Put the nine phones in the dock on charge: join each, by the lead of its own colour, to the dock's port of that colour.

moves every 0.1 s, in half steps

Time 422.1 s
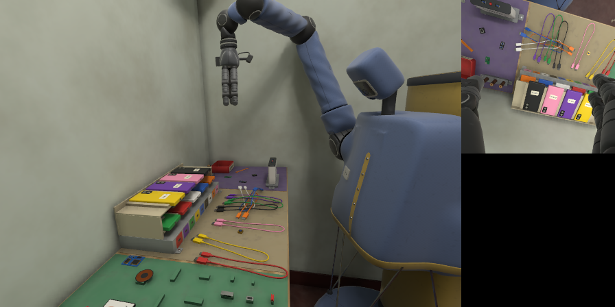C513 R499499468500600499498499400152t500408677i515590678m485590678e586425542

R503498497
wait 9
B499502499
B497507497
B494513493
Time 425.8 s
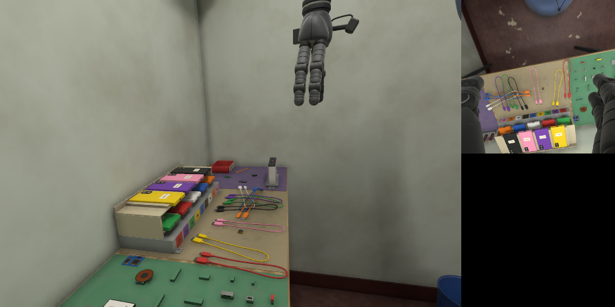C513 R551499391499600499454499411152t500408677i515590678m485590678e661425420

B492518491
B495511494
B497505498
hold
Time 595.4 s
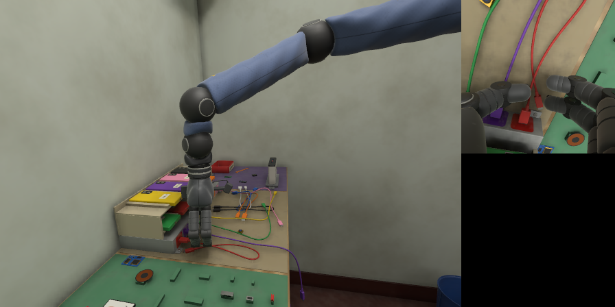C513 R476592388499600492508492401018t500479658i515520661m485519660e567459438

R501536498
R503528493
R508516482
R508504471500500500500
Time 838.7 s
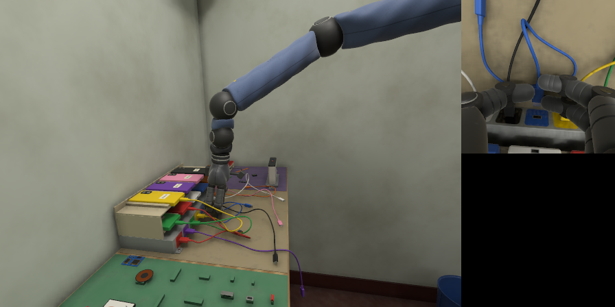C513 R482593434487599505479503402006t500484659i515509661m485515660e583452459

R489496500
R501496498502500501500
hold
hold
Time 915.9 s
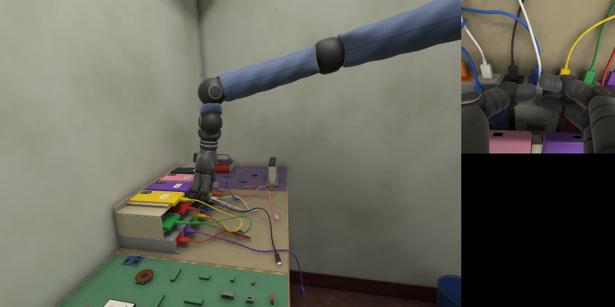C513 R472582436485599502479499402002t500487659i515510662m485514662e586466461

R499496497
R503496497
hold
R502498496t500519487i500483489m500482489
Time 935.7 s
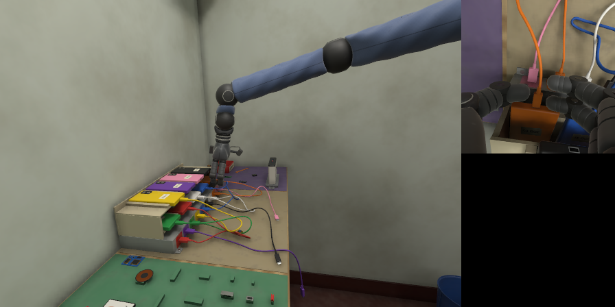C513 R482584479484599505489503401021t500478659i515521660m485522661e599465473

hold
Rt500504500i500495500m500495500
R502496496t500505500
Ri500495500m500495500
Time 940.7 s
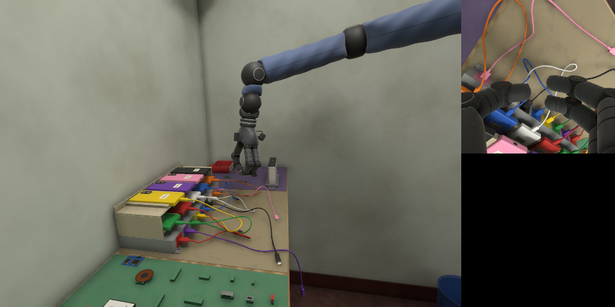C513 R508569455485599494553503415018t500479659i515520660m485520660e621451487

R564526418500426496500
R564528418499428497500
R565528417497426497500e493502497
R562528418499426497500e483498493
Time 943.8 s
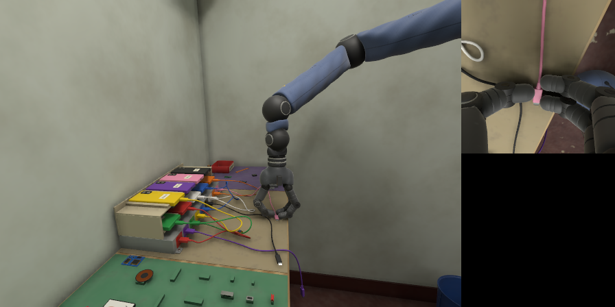C513 R533598427496600491600504502007t500484658i515512660m485514660e617460484

Ri500496501m500501500
Ri500495501
Ri500496501
Ri500495500
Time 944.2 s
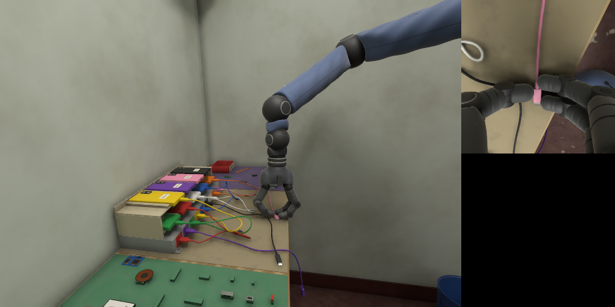C513 R533598427496600491600504502005t500483658i515507660m485514660e617460484

Ri500495500
R499496497t500504499i500498499m500497499
R499484497t500505498i500498498m500496498
R501468498t500505498i500497497m500496498e503478503
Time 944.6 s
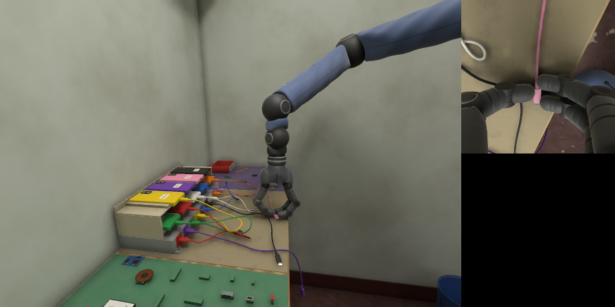C513 R533596427496600491600504502003t500484658i515507661m485513660e617460485

R501460498t500505498m500496498e505472504
R502460496t500505498i500495497m500496498e505480504
R502476496t500506497i500494497e500496500
Rm500495498
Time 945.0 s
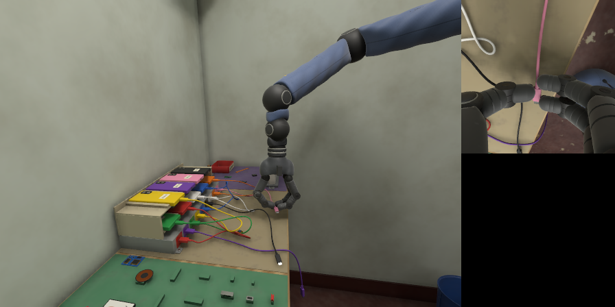C513 R533590427496600491600504502003t500484658i515508661m485512659e618455485

Rt500507496i500493496
R501500498
hold
R500492500500502500500t500509495i500492495m500494497
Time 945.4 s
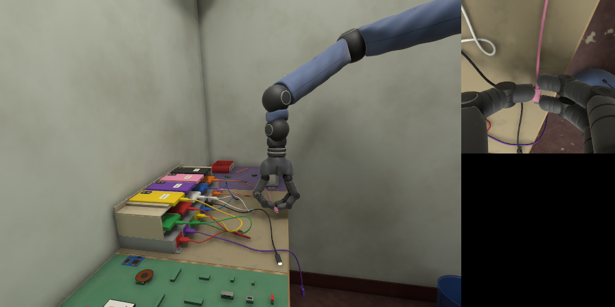C513 R533590427496600491600504502003t500484658i515507661m485512660e618455485

R495472507500518500500
R490450513499536497500
R485432520497550497500t500510495i500491495m500492497
R479426524496560498500t500511494i500490494m500492496
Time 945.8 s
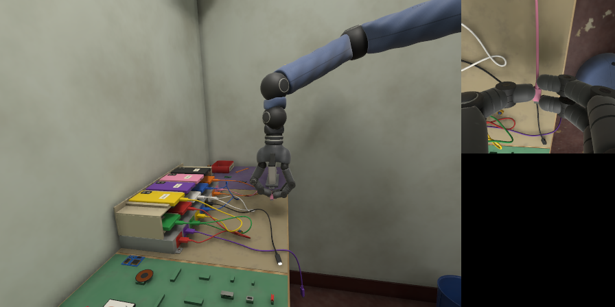C513 R530579431494599491596503471003t500485659i515508661m485512660e621452487

R473430523496564498500
R467440521496564498500t500512493i500489493m500491495e507484503
R460454518497564501500m500490495e500492500
R453462515497566501500t500513493i500488493
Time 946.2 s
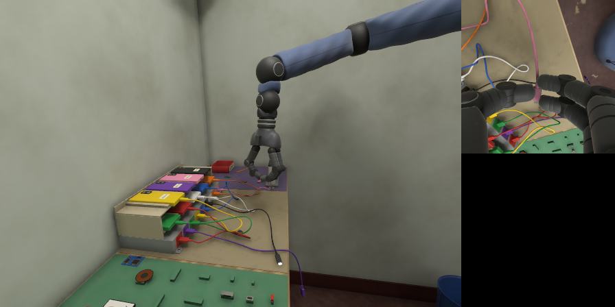C513 R522567436489599491570501428002t500485659i515508661m485512660e623449488

R450472512497566501500t500513492
R448478511497564503500
R441484512498564504500t500514491i500486492m500488494
R434490512500562504500e459508479
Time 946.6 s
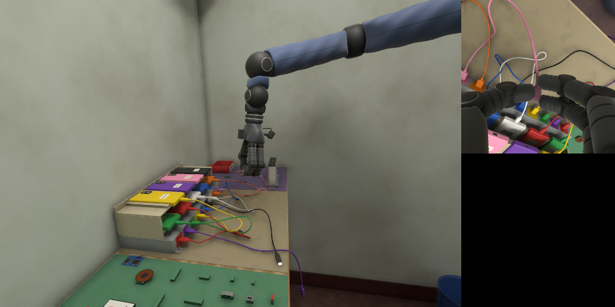C513 R509563440485599495528500404002t500485659i515507662m485512660e619451486

R433500509500554504500t500515490i500486491m500488493
R432504508500546504500
R435510510501536503500t500517490i500485491m500487493
R435514510503532503500
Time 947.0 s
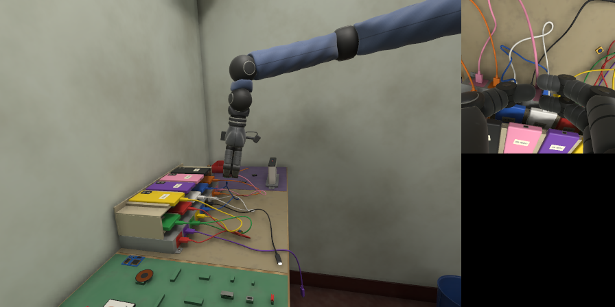C513 R494565443482598501495500400002t500485660i515507662m485512661e609453480

R437514506503528503500t500517489i500484490m500486492
R439514505501524503500t500518488i500483489m500485491
R450510505501516503500e461510469
R464506504503508503500t500519487i500482489m500484491
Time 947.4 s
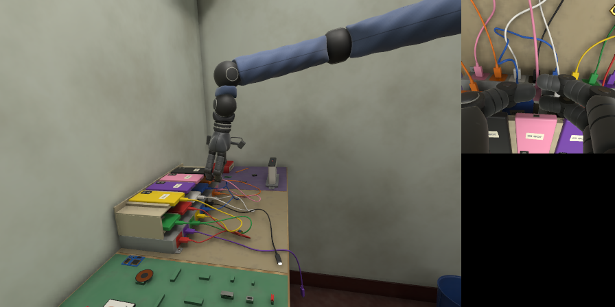C513 R481568445482598504479500402002t500485660i515507662m485512661e598457473

R480500502
hold
Rt500518489i500484490m500486492
Rt500516490m500487493
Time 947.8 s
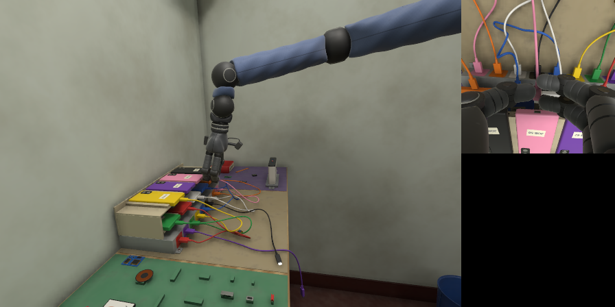C513 R480569446481598505478501402002t500485660i515507663m485512661e597457471

R502496496i500485490
R500496496503500499500
R488496497512500496500
R476496496522500494500
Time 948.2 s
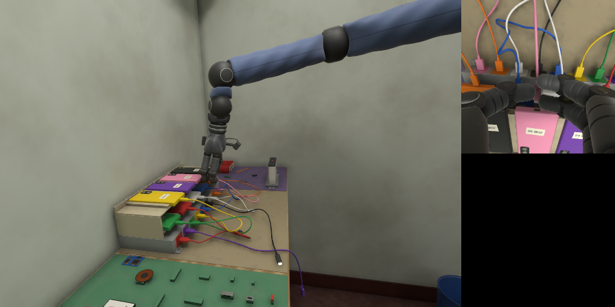C513 R478569446482598511478507403002t500485660i515507662m485512661e594456469

R476494495518500494500t500517488i500484489m500486492
R482496497
R490498502t500516489i500485490
R492498503502500501500m500487493
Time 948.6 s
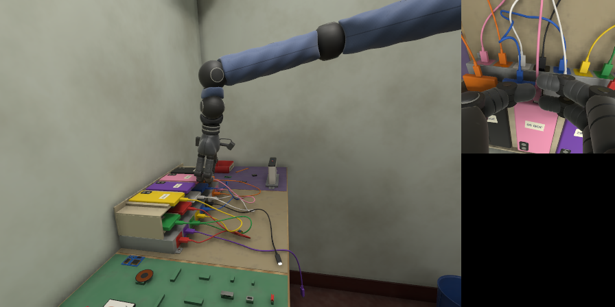C513 R474568446484597516479512403002t500485660i515507662m485512661e587455463

Rt500517488i500484489m500486492
Rt500519487i500483488m500484491
Rt500521485i500481487m500483490
Rt500522485m500482490
hold
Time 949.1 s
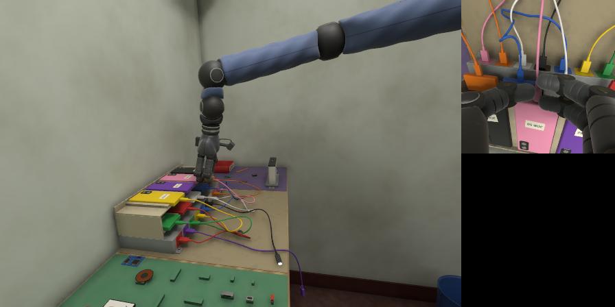C513 R474568446484597517479513403002t500485660i515507663m485512661e587455463

R496498498499496502500i500480487
R496498498499494502500
R494498498495496502500
R494498500490500502500
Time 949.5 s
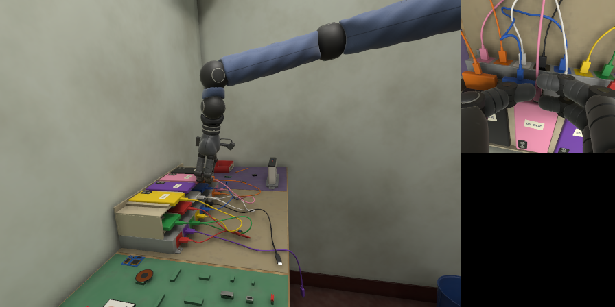C513 R474568447483597515481511402002t500485660i515507663m485512661e588455464

R494498500492500503500
hold
hold
R494498500498490504500
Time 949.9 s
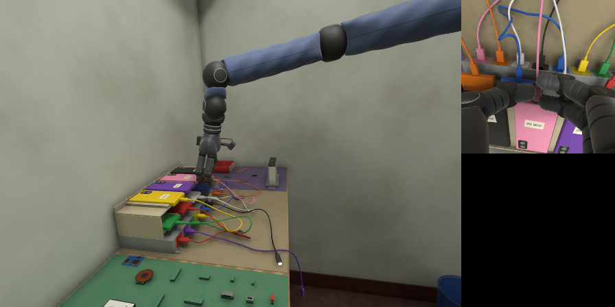C513 R474568447482598511481508402002t500486660i515507663m485512661e590456465

R493498501500482506500
R493498501500486506500
hold
hold
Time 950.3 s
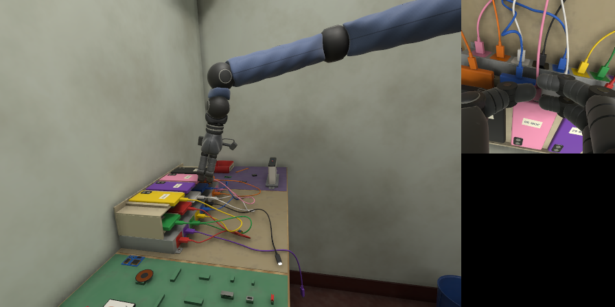C513 R474569447478597509490507401002t500486660i515507663m485512662e593456468

hold
R495498496
R500498496m500482489
R500498496500500500500t500515489i500488490m500487491
Rt500503496i500502496m500499496
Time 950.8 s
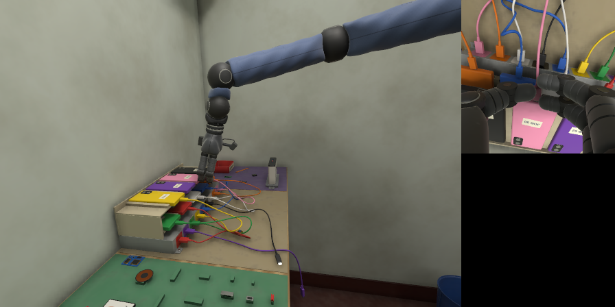C513 R474569447477597509490507401002t500486660i515507663m485512662e593456468

Rt500494499i500512498m500507498
R500496496t500492500i500512498m500508499
Rt500492500i500511499
Rt500497500i500504500
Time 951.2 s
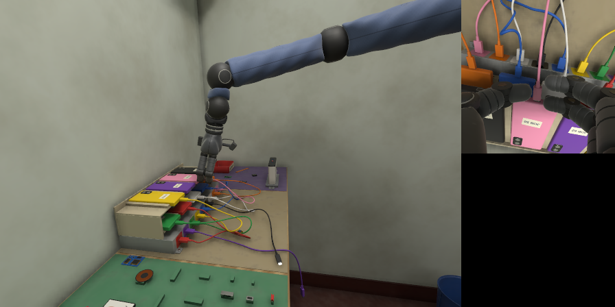C513 R474569447478597509490507401018t500479659i515519660m485519660e593456468

Ri500501500m500501500
hold
hold
hold
R503504497496502494500i500501500
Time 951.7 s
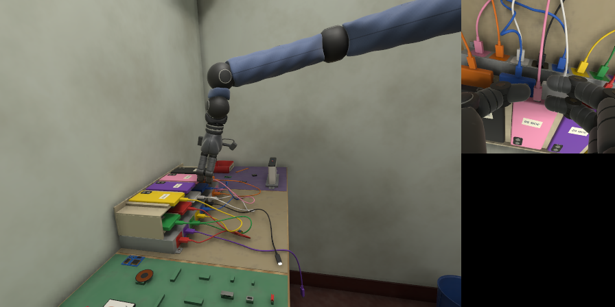C513 R474569447478597509490507401019t500478659i515520660m485520660e593456469

R506512496492502488500t500505500i500496500m500496500
R504508495493502491500i500495500m500495500
Rt500505500i500495500m500495500
Rt500504500i500495500m500495500
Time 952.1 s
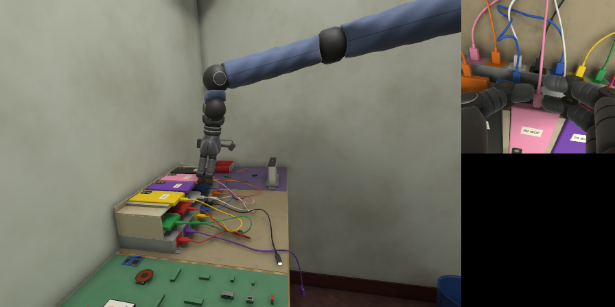C513 R475571447483598505488503401010t500484659i515515660m485516660e591457466

Ri500495500m500495500
Rt500498500i500495500m500500499
Ri500495500m500501499
Ri500495499
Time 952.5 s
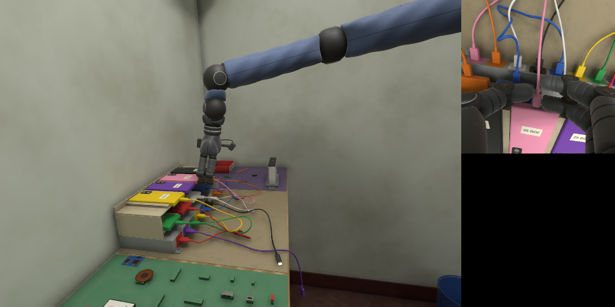C513 R475571447483598505489503401008t500482659i515510660m485515660e591457466

Ri500494499
hold
Ri500495500
Rt500505498i500498498m500498499
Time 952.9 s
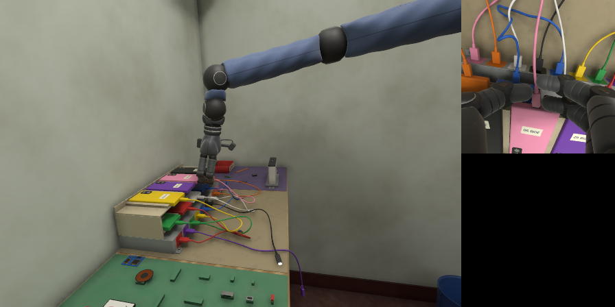C513 R475571447483598505488503401007t500481659i515506661m485516660e591457466

Rt500512494i500492495m500492496
Rt500519489i500487491m500486493
Rt500519488i500485490m500485492
Ri500485491
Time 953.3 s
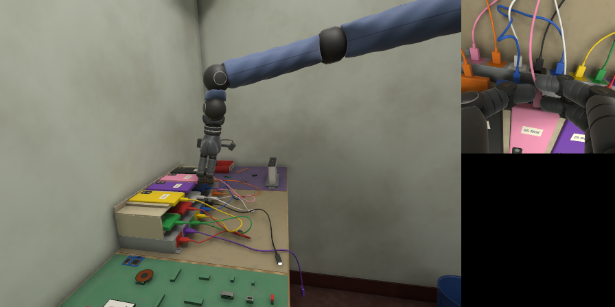C513 R475571447483598505488503401001t500486657i515505659m485513659e591457466

hold
Rt500517489
hold
R497498497
R494498498t500518489
R492496499
R488496497
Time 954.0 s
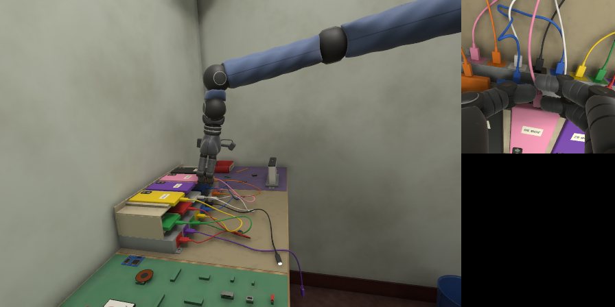C513 R475571447483598505489503401000t500486657i515505659m485514659e591457466

R486496498
R484496498
R484496498
hold
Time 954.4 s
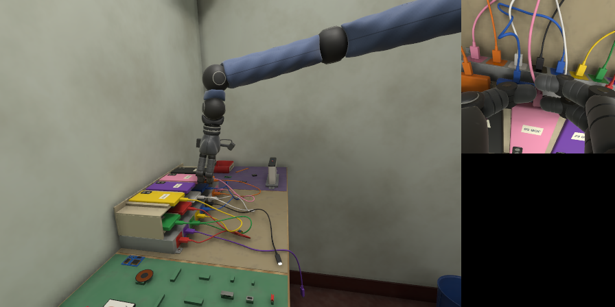C513 R474571447483598505489503401000t500486657i515505659m485514659e590457465

hold
R493496495
R500496496t500517489
R500496496t500512493i500492494m500490495
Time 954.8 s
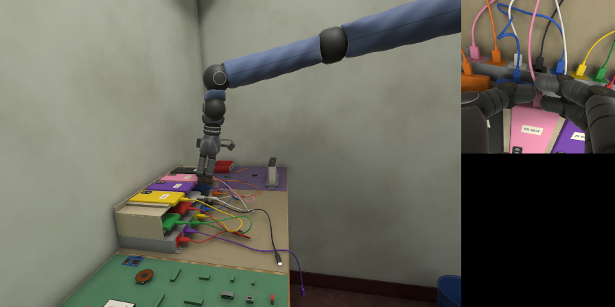C513 R474571447483598505488503401000t500486657i515505659m485513659e590457466

Rt500501498i500505499m500499499
Rt500494501i500513501m500505501
Rt500493501i500514500m500506501
Rt500493502i500512501m500506502
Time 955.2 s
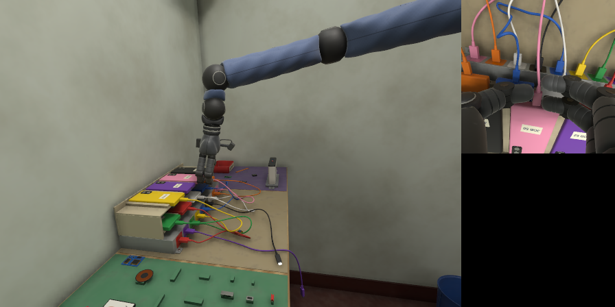C513 R474571447483598505488503401012t500481658i515516660m485517659e590457466

Rt500497501i500505501m500503501
Ri500501500m500501500
Ri500499500
hold
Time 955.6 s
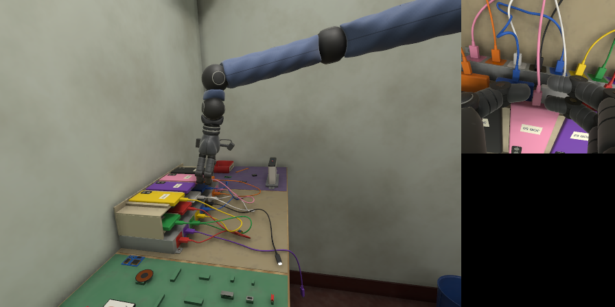C513 R474571447483598505489503401019t500478659i515520660m485520660e590457466

Ri500499500
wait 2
R503498497i500501500m500501500
R505498498t500504500i500496500m500496500
R505498498t500505500i500495500m500495500
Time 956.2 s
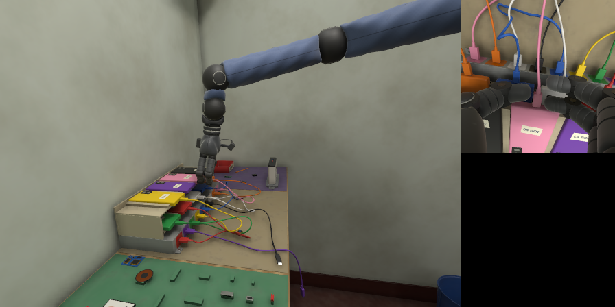C513 R474571447483598505489503401015t500480659i515518660m485518660e590457466

Rt500505500m500495500
Rt500504500i500495500m500495500
Rt500503500i500495500m500495500
Rt500498500i500495500m500500499
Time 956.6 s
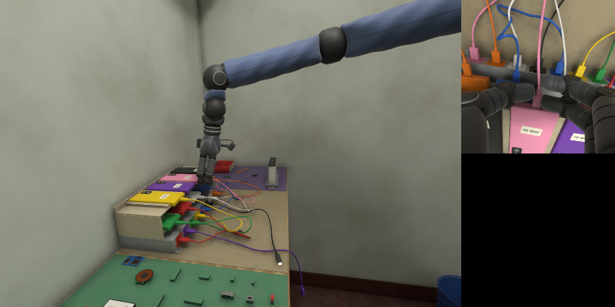C513 R474571447483598505489503401007t500484660i515512660m485514661e591457466

Rt500498499i500495500m500501499
Ri500495500
Ri500495500
Ri500495500
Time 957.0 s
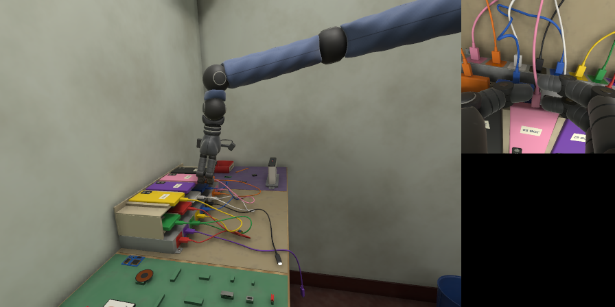C513 R474571447483598505489503401007t500482659i515508661m485515660e591457466

Ri500494500
Rt500508496i500495496m500495497
Rt500516491i500490492m500489494
Rt500519489i500487491m500486493
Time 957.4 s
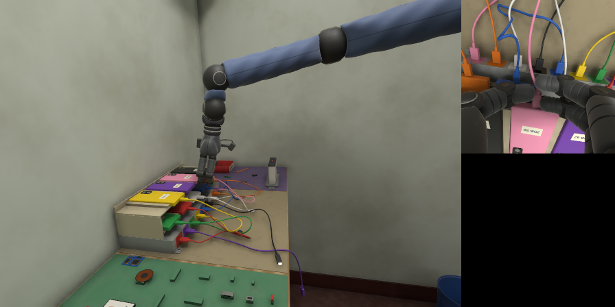C513 R474571447483598505488503401002t500485657i515505659m485513658e591457466

Rt500518489i500486491m500486493
hold
Rt500517489
R496496498m500485493
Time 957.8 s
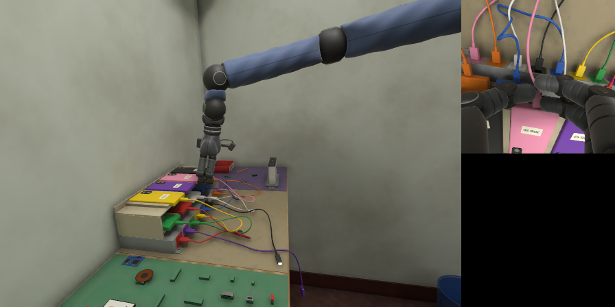C513 R474571447483598505488503401000t500486657i515504659m485513658e591457466

R492496499i500486492
R489496500t500517489
R486496498
hold
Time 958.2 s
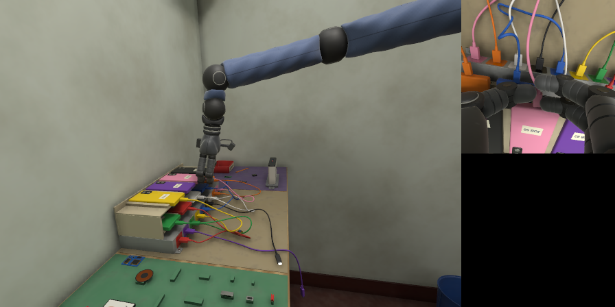C513 R474571447483598505489503401000t500486657i515504659m485513659e590458465

R487496499
hold
hold
R494496500e489494491
R499496497t500517489
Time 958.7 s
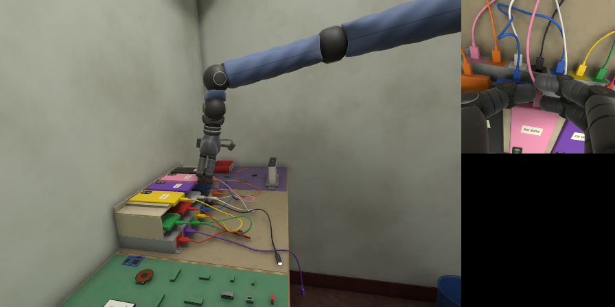C513 R474571447483598505489503401000t500486657i515504659m485513659e590457466

R499496497t500512492i500493494m500490495
R499496497t500501498i500505499m500499499
Rt500494501i500514501m500506501
Rt500493502i500514501m500507502
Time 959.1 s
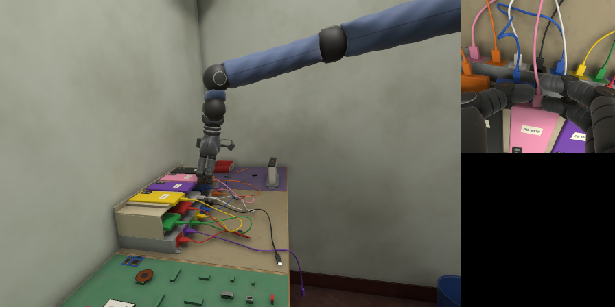C513 R474571447483598505489503401010t500483658i515513659m485516659e590456466

Rt500493502i500512501m500507502
Rt500497501i500505501m500503501
Ri500501500
Ri500499500m500499500
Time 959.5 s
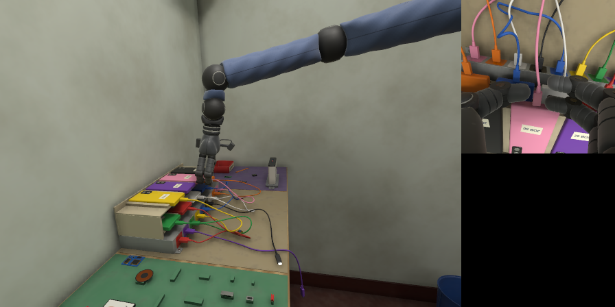C513 R474571447483598505489503401020t500478659i515521660m485520660e590456466

hold
hold
hold
R516480494
R532464490500498500500
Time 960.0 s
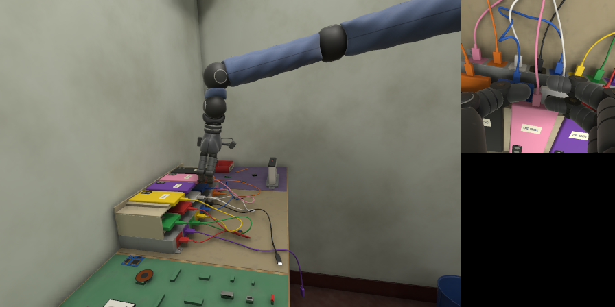C513 R476568446483598505489503401019t500478659i515520660m485520660e591455467

R553460477500490500500
R570468457501480498500
R570486436499462497500
R564506414499446497500
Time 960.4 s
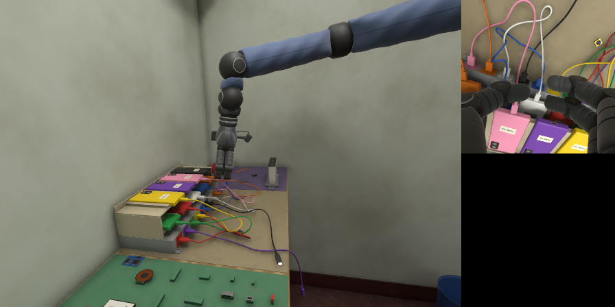C513 R490564435483598502511504401019t500478659i515520660m485520660e600452474

R557520405499438497500
R553524403497434497500
R555524404497436497500
R555524404497436497500
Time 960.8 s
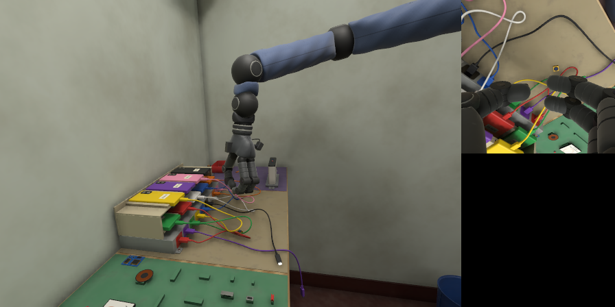C513 R502569414486599493557503418019t500478659i515520660m485520660e602453475

R555524404499434497500e480492485
R553522403499434497500
R554522401500434496500
R555524404500436496500
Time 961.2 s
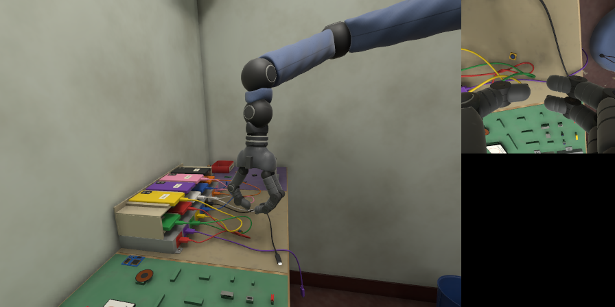C513 R513575393493599488589501455019t500478659i515520660m485520660e596452471

R552524405499438497500
R553526409499440497500e463508465
R541528426499452497500e464508466
R528528449499466497500
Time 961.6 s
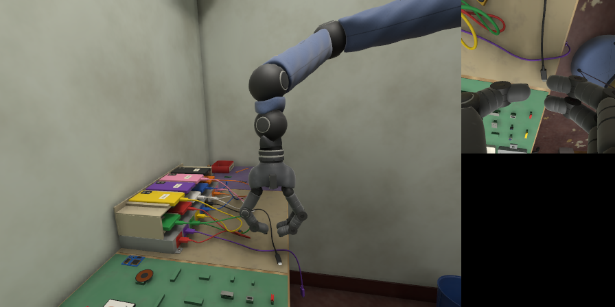C513 R523582375499599487600500495019t500478659i515520660m485520660e588454463

R515520474500484500500
R504502491500496500500
hold
hold
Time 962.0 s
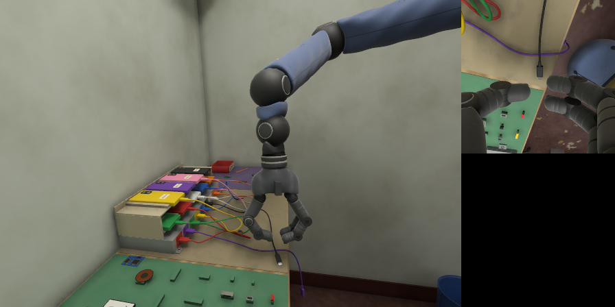C513 R524583373500599486600500499019t500478659i515520660m485520660e586455462

R503522503503494503500
R505548509507488509500t500503498i500498499m500498499
R504554510507488509500t500502500i500498500m500499500
R503546508506492507500t500503498i500497499m500497499
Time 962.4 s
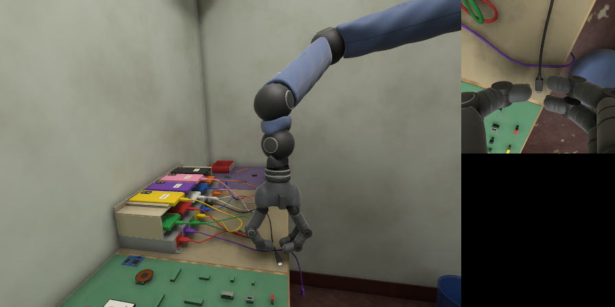C513 R524593375496599490600504507016t500480658i515519660m485518660e586459461

R503538503505496504500t500505497i500495498m500495498
R502528501503498503500t500500501i500500501m500500501
R501512498t500498502i500501501m500501501
hold
